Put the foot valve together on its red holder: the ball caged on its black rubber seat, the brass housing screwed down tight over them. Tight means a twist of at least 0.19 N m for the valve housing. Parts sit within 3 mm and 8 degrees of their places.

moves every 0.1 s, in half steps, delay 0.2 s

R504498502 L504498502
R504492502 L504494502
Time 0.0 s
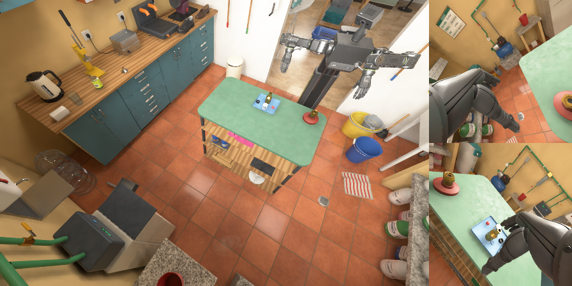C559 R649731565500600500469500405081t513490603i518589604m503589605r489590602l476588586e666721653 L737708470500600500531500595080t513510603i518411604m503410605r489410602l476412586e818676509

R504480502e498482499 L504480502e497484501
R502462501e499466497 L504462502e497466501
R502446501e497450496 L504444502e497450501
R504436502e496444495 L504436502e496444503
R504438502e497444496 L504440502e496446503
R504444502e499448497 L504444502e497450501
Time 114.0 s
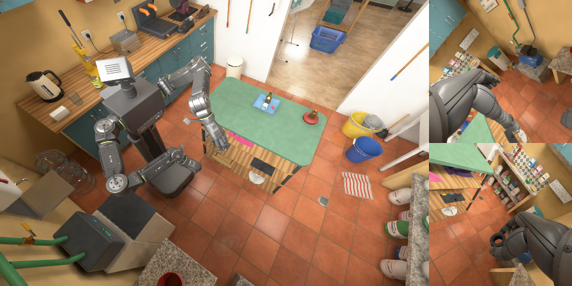C559 R473753352500600499597500475015t514520604i514558605m505538552r491536547l482535543e388703314 L499674350500600500435500576080t513510603i518411604m503410605r489410602l476412586e482643443

B460497423
B459498421
B458498420
B459498421
B460498424
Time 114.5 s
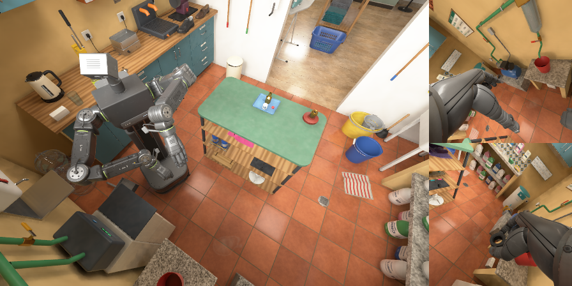C559 R426753343500600500585500448015t514520604i514558605m505538552r491536547l482535543e329703334 L451674332500600501460500592080t513510603i518411604m503410605r489410602l476412586e460644425

B463498429
B467498436
B471498445
B476498454
B481498464
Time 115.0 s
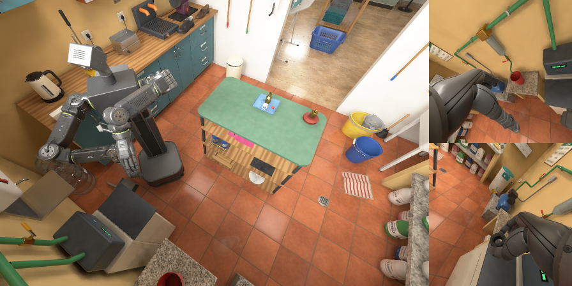C559 R388753346500600499570499429015t514520604i514558605m505538552r491536547l482535543e296703357 L409674330500600500483500599080t513510603i518411604m503410605r489410602l476412586e443644418

B487499475
B493499487
B497500493
B496500489
B492501478
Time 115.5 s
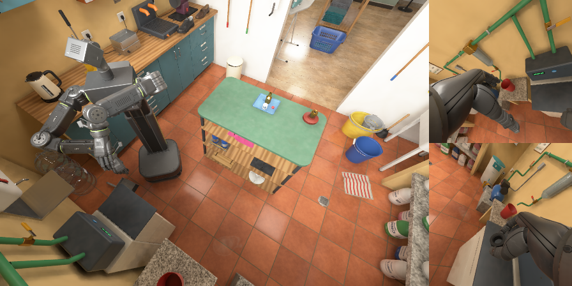C559 R370753351500600499561499421015t514520604i514558605m505538552r491536547l482535543e280703374 L389674333500600500495500600080t513510603i518411604m503410605r489410602l476412586e433644416

B486501466
B481502455
Rt500514496i501484495 B477502446
B475503437
B472503430
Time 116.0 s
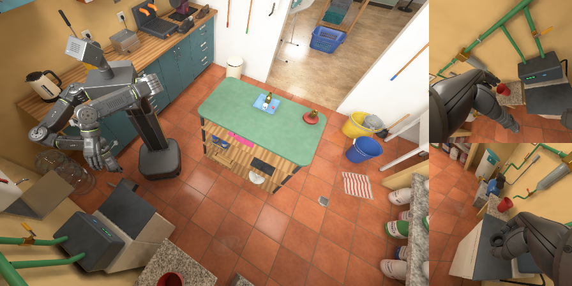C559 R358753355500600500553500415015t514520604i514558605m505538552r491536547l482535543e270703386 L376674335500600500505500600080t513510603i518411604m503410605r489410602l476412586e427643414

B470504425
B468504422
B468504421
B468504421
B469504422
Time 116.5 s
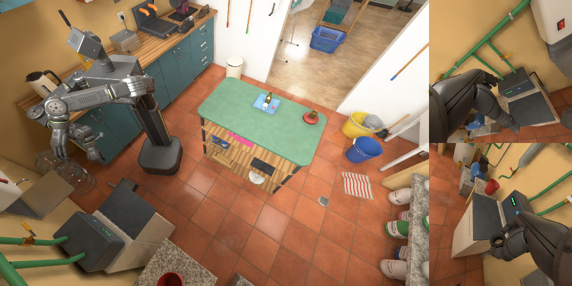C559 R326754372500600500530500404015t514520604i512557605m505538552r491536547l482535543e249703424 L338674348500600500530499595080t513510603i518411604m503410605r489410602l476412586e408644411

B470503426
B472503432
B475503439
B479503447
B483502457
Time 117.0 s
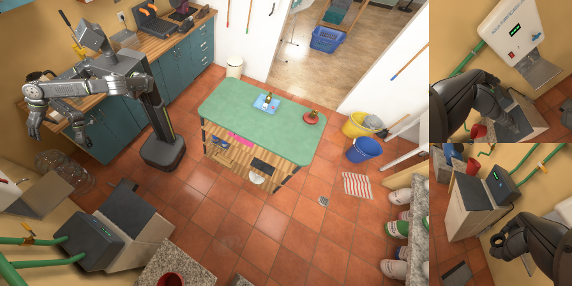C559 R298753399500600500502500400015t514520604i512557605m505538552r491536547l482535543e239703470 L302674373500600500555500583080t513510603i518411604m503410605r489410602l476412586e387644414

B487501468
B491500479
hold
B497500498
Rt499515497 B495500501
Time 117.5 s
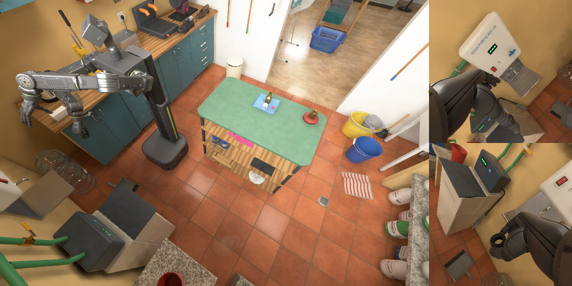C559 R287753416500600500488499401015t514520604i512557605m505538552r491536547l482535543e238703495 L288674389500600500567500574080t513510603i518411604m503410605r489410602l476412586e377644417

B490500501
B486500500
B481500500
B476500500
Rt502516496 B472500500
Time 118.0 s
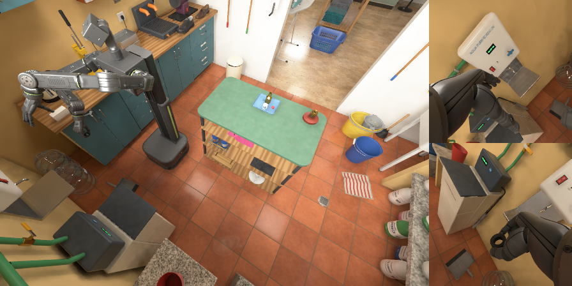C559 R288754419500600500487500401015t512520605i512557605m505538552r491536547l482535543e240703499 L289674392500600500567499574080t513510603i518411604m503410605r489410602l476412586e380644421

B468499500
B464499501
B460500501
B456500500
B452500500
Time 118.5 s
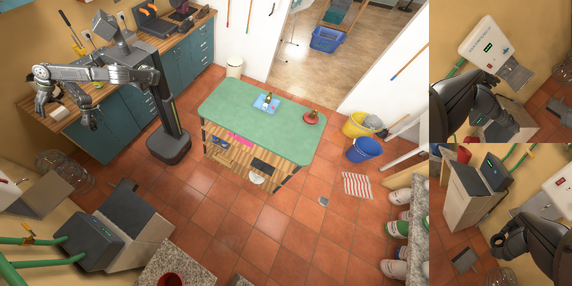C559 R298753434500600500487500401015t512520605i512557605m505538552r491536547l482535543e251703516 L299674407500600500567500574080t513510603i518411604m503410605r489410602l476412586e390644438

B449499500
B446499500
B443499500
B440500501
B437500501
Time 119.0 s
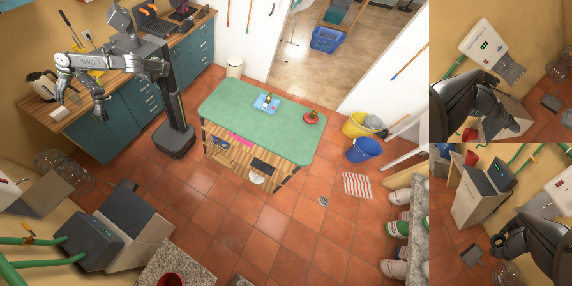C559 R312753457500600500487500401015t512520605i512557605m505538552r491536547l482535543e265703539 L313674430500600500567500574080t513510603i518411604m503410605r489410602l476412586e405644461

B434500500
B432499500
B430499501
B428499501
B426499500
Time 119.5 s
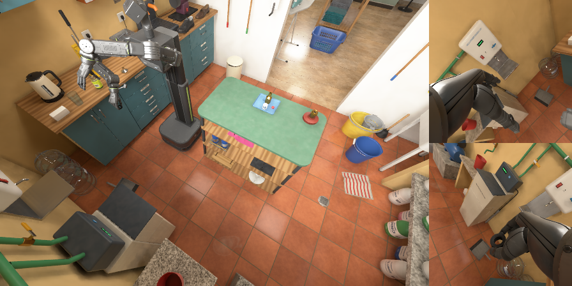C559 R331753486500600500488500401015t512520605i512557605m505538552r491536547l482535543e284703569 L332674460500600500567500574080t513510603i518411604m503410605r489410602l476412586e424644492

B425499500
B425500501
B424500501
B423499500
B422499500
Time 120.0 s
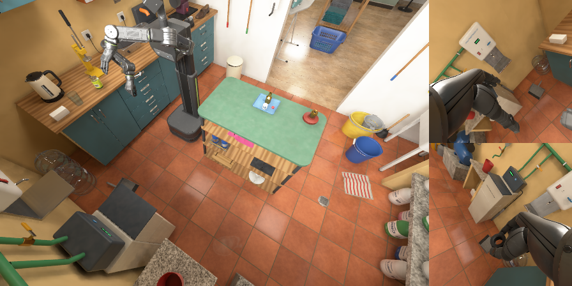C559 R351753520500600500488500401015t512520605i512557605m505538552r491536547l482535543e305703603 L353674493500600500567500575080t513510603i518411604m503410605r489410602l476412586e445644526

B423499500
B423499501
B424499501
B424500501
B425500500
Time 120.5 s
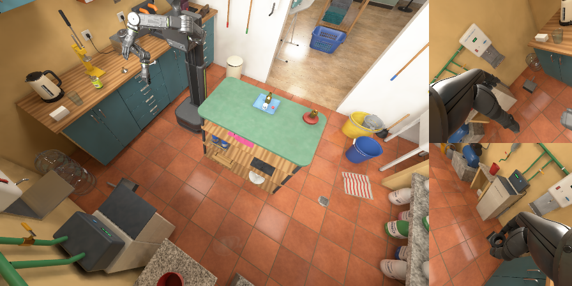C559 R371753552500600500488500401015t512520605i512557605m505538552r491536547l482535543e322703631 L372674525500600500566500575080t513510603i518411604m503410605r489410602l476412586e462644554

B427499500
B429499500
B430499501
B432499501
B434499500
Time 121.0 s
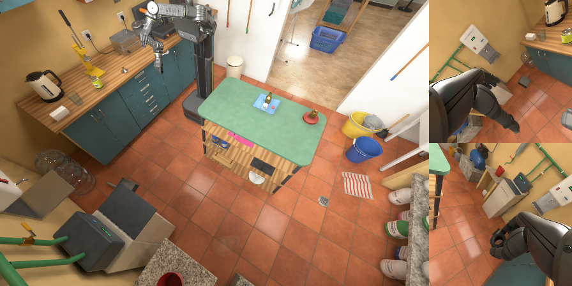C559 R394753589500600500488500401015t512520605i512557605m505538552r491536547l482535543e347703671 L395674562500600500566500575080t513510603i518411604m503410605r489410602l476412586e486644594

B437500500
B440500500
B443500501
B446499501
B449499500
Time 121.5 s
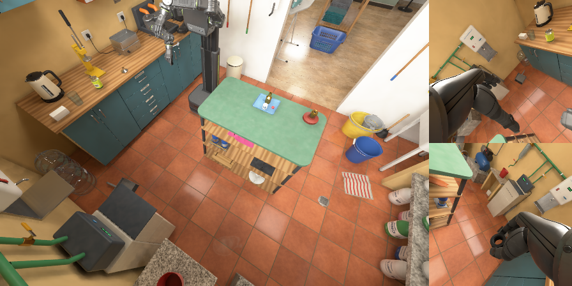C559 R410753615500600500488499401015t512520605i512557605m505538552r491536547l482535543e361703694 L411674588500600500566500575080t513510603i518411604m503410605r489410602l476412586e500644617

B452500500
B456500500
B460500500
B464499500
B468500501
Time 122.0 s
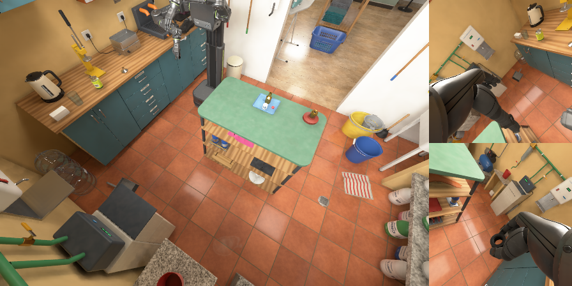C559 R425753640500600500488499401015t512520605i512557605m505538552r491536547l482535543e377703720 L426674613500600500566500575080t513510603i518411604m503410605r489410602l476412586e517644644

B473500501
B477500500
B481499500
B485500500
B490500500
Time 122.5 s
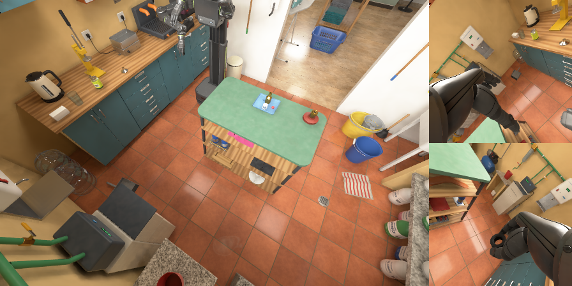C559 R432753651500600500489500401015t512520605i512557605m505538552r491536547l482535543e383703730 L434674625500600500566500575080t513510603i518411604m503410605r489410602l476412586e523644654

B495500500
hold
hold
hold
hold
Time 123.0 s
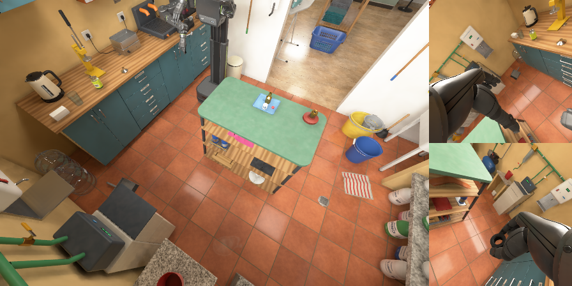C559 R435753655500600500489500401015t512520605i512557605m505538552r491536547l482535543e386703734 L436674629500600500566500575080t513510603i518411604m503410605r489410602l476412586e525644658

hold
B500501500
B500504500
Ri503486496 B500510500
B500516500
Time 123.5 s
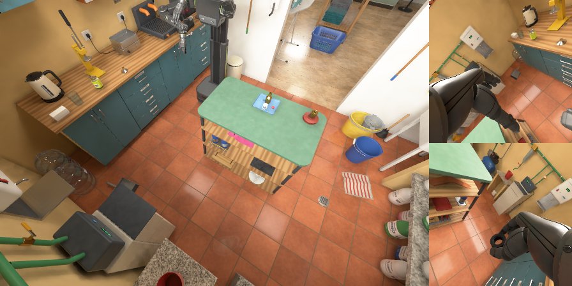C559 R435753655500600500489499401015t512520605i512557605m505538552r491536547l482535543e386703734 L436674629500600500566500575080t513510603i518411604m503410605r489410602l476412586e526644658

B500521499
B500526499
B500531499
B500537499
B500541499
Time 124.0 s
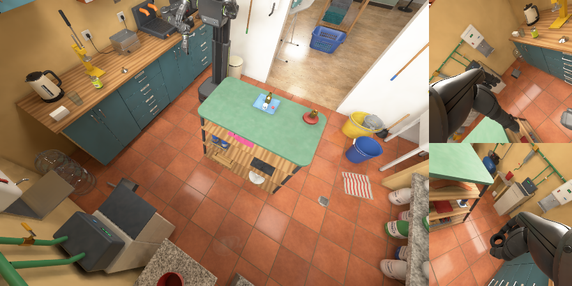C559 R444753650500600500488500401015t512520605i514557605m505538552r491536547l482535543e396703728 L445674623500600500566500575080t513510603i518411604m503410605r489410602l476412586e536644651

B501546499
B501550499
B500554499
Rt503516496i501486496 B500557499
B501561498
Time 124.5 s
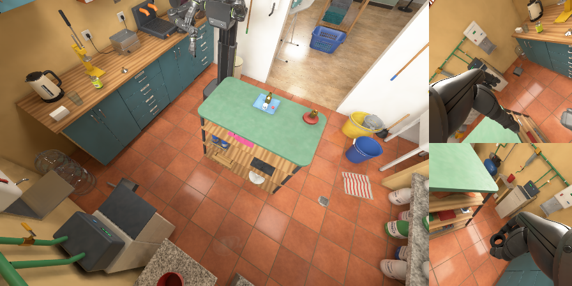C559 R463753637500600500488500401015t512520605i514557605m505538552r491536547l482535543e417703715 L464674611500600500567500575080t513510603i518411604m503410605r489410602l476412586e557644638

B501564498
B500566498
B500568499
B501570499
B501572498
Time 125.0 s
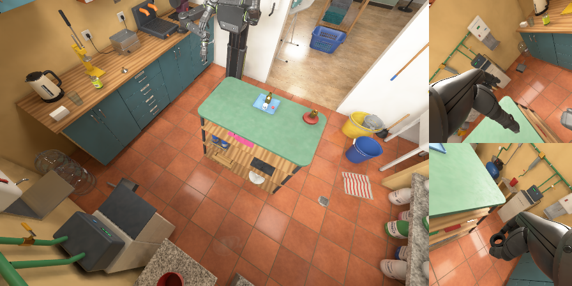C559 R491753620500600500487500401015t514520605i513557605m505538552r491536547l482535543e446703697 L492674593500600500567500574080t513510603i518411604m503410605r489410602l476412586e585644619

B501572498
B500572498
B500572498
B500572498
B501572499
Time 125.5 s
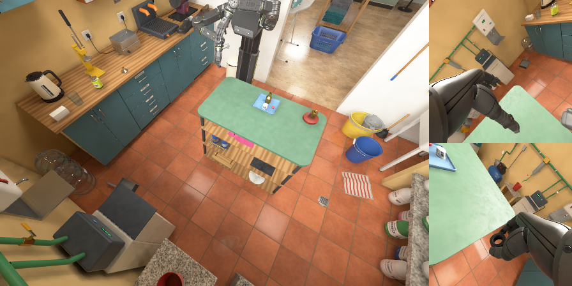C559 R523753599500600500487500401015t514520605i513557605m505538552r491536547l482535543e478703677 L523674573500600500567500574080t513510603i518411604m503410605r489410602l476412586e617644599

B501570499
B501568498
B500566498
B500563498
B501560499
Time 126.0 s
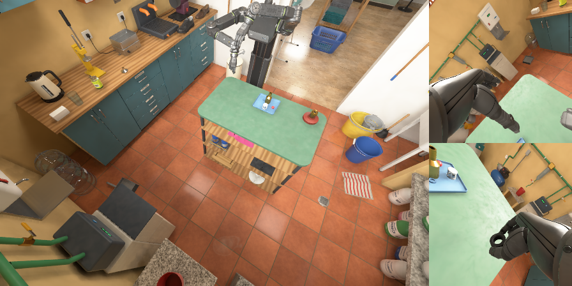C559 R553753579499600500486500401015t514520605i513557605m505538552r491536547l482535543e509703658 L554674552500600500568500573080t513510603i518411604m503410605r489410602l476412586e647644578

B501557499
B500554499
B500550498
B500545499
B500540499
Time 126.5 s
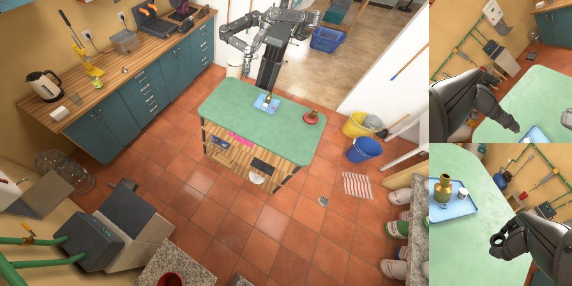C559 R576753564499600500486500401015t514520605i513557605m505538552r491536547l482535543e529703645 L577674537500600500568500573080t513510603i518411604m503410605r489410602l476412586e667644564

B500536499
Rt500516496 B501531499
B501525499
B500520500
B500515500
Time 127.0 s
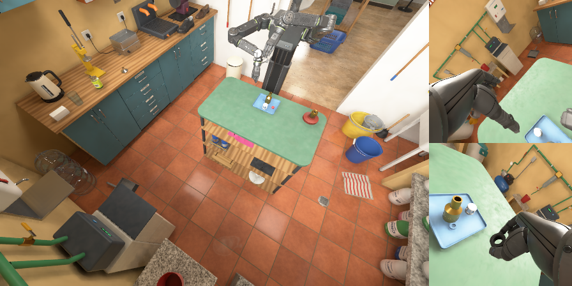C559 R594753553499600500485500401015t514520605i513557605m505538552r491536547l482535543e547703634 L594674526500600500569500573080t513510603i518411604m503410605r489410602l476412586e684644553

B500509500
B500504500
B500506501
B502513504
B503523507
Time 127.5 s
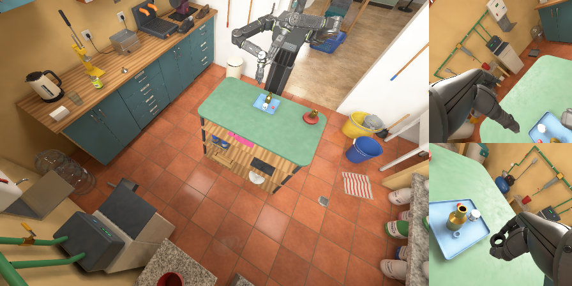C559 R599753549499600500485500401015t513520605i513557605m505538552r491536547l482535543e553703629 L600674522500600500569500573080t513510603i518411604m503410605r489410602l476412586e691644548

B504533510
B505542513
B506549516
B506555518
B507560519
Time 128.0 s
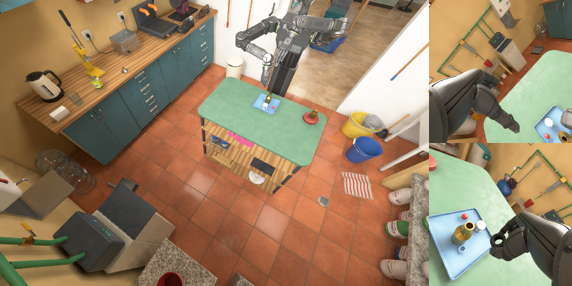C559 R615753536500600500489500401015t513520605i513557605m505538552r491536547l482535543e569703612 L616674509500600500566500575080t513510603i518411604m503410605r489410602l476412586e709644537

B508564520
B508566521
B507566521
B507566521
B507564520
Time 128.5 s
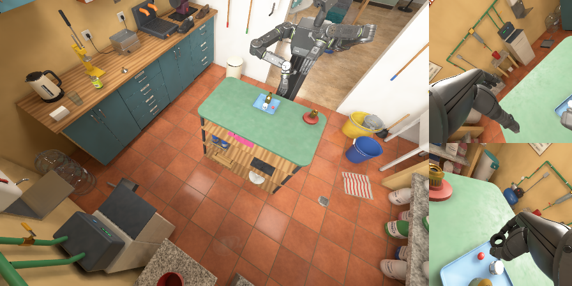C559 R645753514500600500495500400015t513520605i513557605m505538552r491536547l482535543e591703589 L648674487500600500561500579080t513510603i518411604m503410605r489410602l476412586e736644522

B507559519
B507553517
B506547515
Rt502516495 B505540512
B504531510
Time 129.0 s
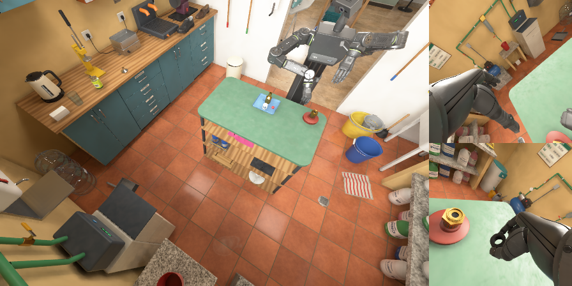C559 R685753489499600500503500400015t513520605i513557605m505538552r491536547l482535543e626703559 L690674463500600500555500584080t513510603i518411604m503410605r489410602l476412586e776644504

L496498507 B502521507
B501511504
hold
hold
hold
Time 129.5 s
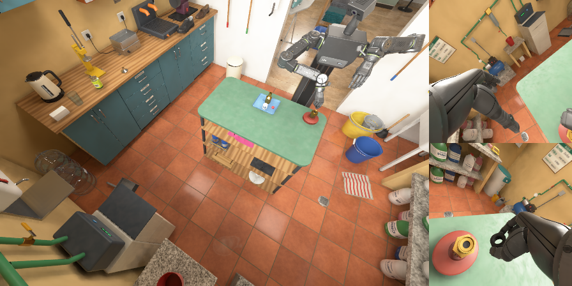C559 R699753482499600500506500400015t514520604i513557605m505538552r491536547l482535543e636703552 L705674456500600500552500585080t513510603i518411604m503410605r489410602l476412586e786644500

hold
hold
hold
hold
hold
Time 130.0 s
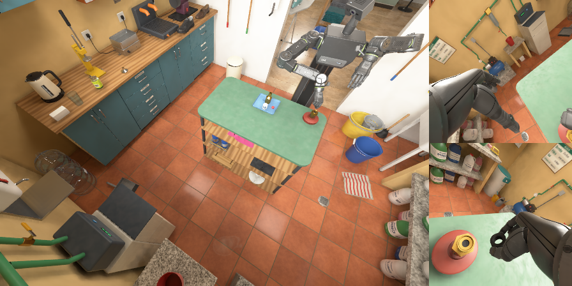C559 R698753482500600500506500400015t514520604i513557605m505538552r491536547l482535543e636703551 L703674456500600500552500585080t513510603i518411604m503410605r489410602l476412586e787644500

hold
hold
hold
hold
R492508511498506487500
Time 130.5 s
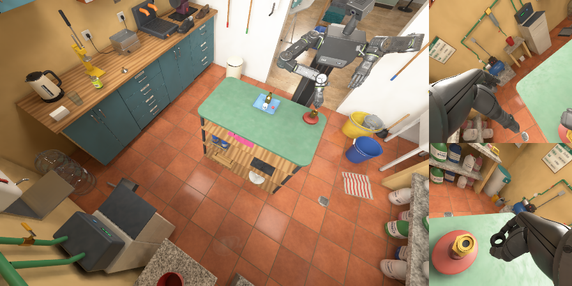C559 R698753482500600500506500400015t514520604i513557605m505538552r491536547l482535543e636703551 L703674456500600500552500585080t513510603i518411604m503410605r489410602l476412586e787644500

R479518518496514473500
R463534530496518461500
R454544539493520458500
R444558550493520458500
R438568557493520458500
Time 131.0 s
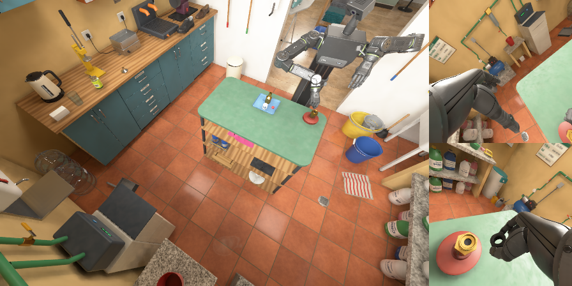C559 R693758486517598497497497400015t514520604i513557605m505538552r491536547l482535543e630708561 L703674456500600500552500585080t513510603i518411604m503410605r489410602l476412586e787644500

R434582560496520457500
R438594557496520457500
R449600545493522458500
R464598533493522458500
R480588521495520459500
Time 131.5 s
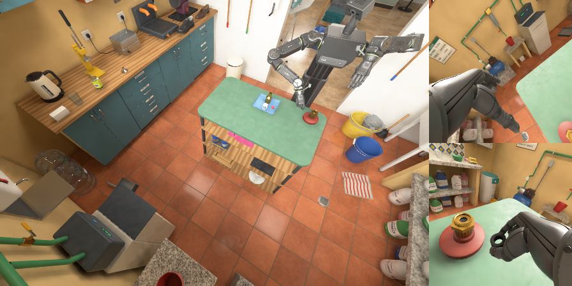C559 R682773495543590490483497402015t514520604i513557605m505538552r491536547l482535543e624715580 L703674456500600500552500585080t513510603i518411604m503410605r489410602l476412586e787644500

R491574513496518461500
R496558507496514473500
R500542504
hold
hold
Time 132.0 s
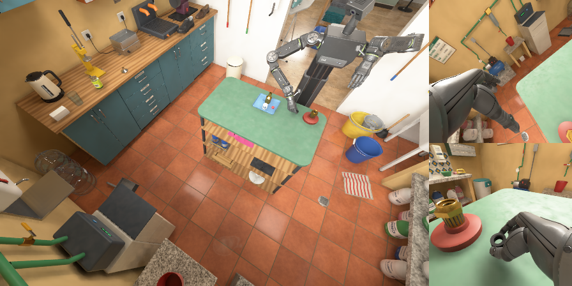C559 R679789498563575480470500405015t514520604i513557605m505538552r491536547l482535543e626725590 L703674456500600500552500585080t513510603i518411604m503410605r489410602l476412586e787644500

R502502501
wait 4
R504498502
R506498501
hold
hold
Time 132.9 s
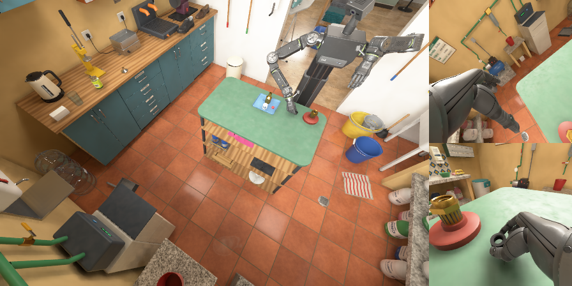C559 R679791498564574479469500405015t514520604i513557605m505538552r491536547l482535543e628728591 L703674456500600500552500585080t513510603i518411604m503410605r489410602l476412586e787644500

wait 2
R504500502
R502504501
R502508501
R501512503
R501512503
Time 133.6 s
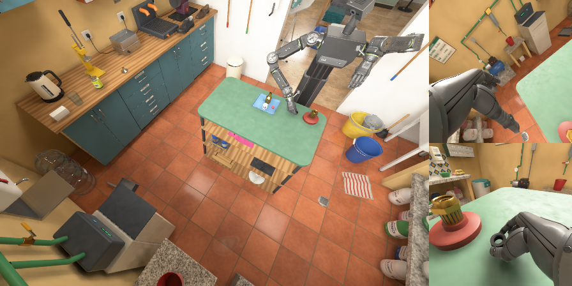C559 R679791498564574479469500405015t514520604i513557605m505538552r491536547l482535543e628728591 L703674456500600500552500585080t513510603i518411604m503410605r489410602l476412586e787644500

R501510503
R502506501
hold
hold
hold
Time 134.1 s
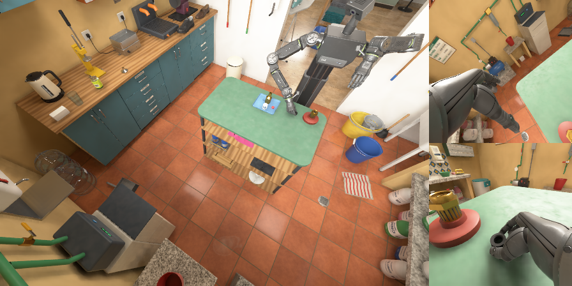C559 R679793498564574479469500405015t514520604i513557605m505538552r491536547l482535543e628729591 L703674456500600500552500585080t513510603i518411604m503410605r489410602l476412586e787644500

Rt500511498i501489497
Rt500504499i500496499
Rt500499500i500501500
Rt500499500i500501500
Rt500499500i500502500
Rt500498500i500503500
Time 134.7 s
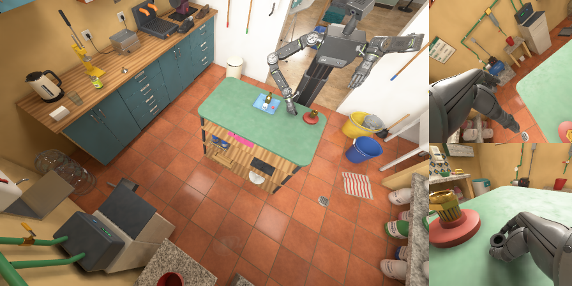C559 R679793498564574479469500405017t514518604i513558605m505538552r491536547l482535543e628729591 L703674456500600500552500585080t513510603i518411604m503410605r489410602l476412586e786644500

Rt500495500i500507500m500500502r500499501l500500501
Rt499493500i500509500m500499505r500498503l501498502
Rt498493500i499509500m500498506r500499505l500498504
Rt498494500i499507500m500499506l500499503
Rt498496500m500500505r500500502
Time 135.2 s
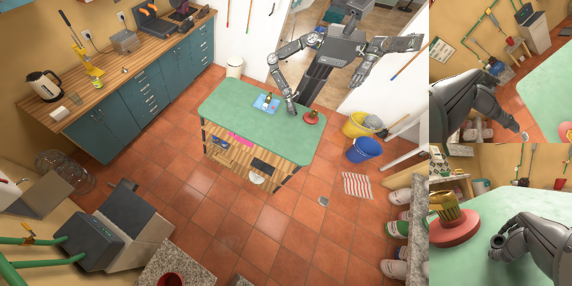C559 R679794498564574479469500405025t514513604i514565605m505537556r491534549l482534544e628729591 L703674456500600500552500585080t513510603i518411604m503410605r489410602l476412586e786644500

Rt498497500i499503500r500500502l500500501
Rt498501500i499500500r500500504l501500503
R504496502502498513500t499509500i500493500r500500502e496490486
R504490500507496526500t500515498i501487499m500500498r500500499l501500500
R507484499510496537500t500517497i501484498m500500497l500500498
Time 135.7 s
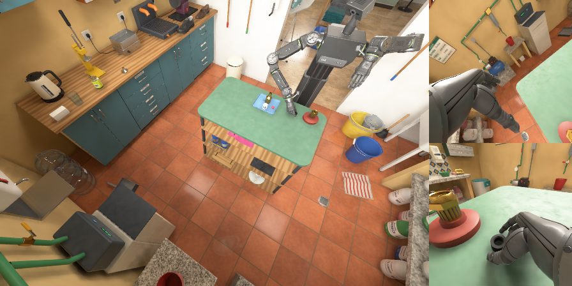C559 R679793498564574479469500405031t514510604i513570605m505536562r491534553l482533548e628729590 L703674456500600500552500585080t513510603i518411604m503410605r489410602l476412586e786644500

R507478499512496541500t499495500i500503500m500500501r500500501l500500501
R507472499512496541500t499490501i499508501
R507466499512494541500t499489501i499508501
R510464498512494541500t500496500i500503500r500500501
R510462498512494541500
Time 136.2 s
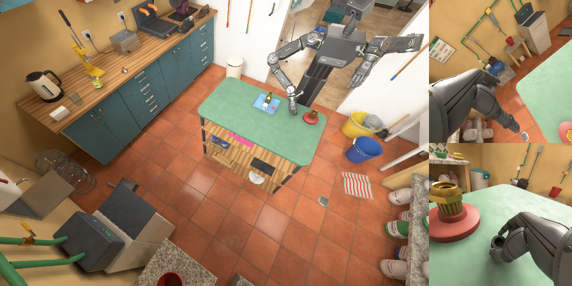C559 R679791498543589487472499404025t512513604i513566605m505536562r491534555l482533550e627725585 L703674456500600500552500585080t513510603i518411604m503410605r489410602l476412586e786644500

R510466498512494541500t500501500i500499500
R509468500512496541500
R509474500512496541500
R509480500511496540500
R507488499507496529500
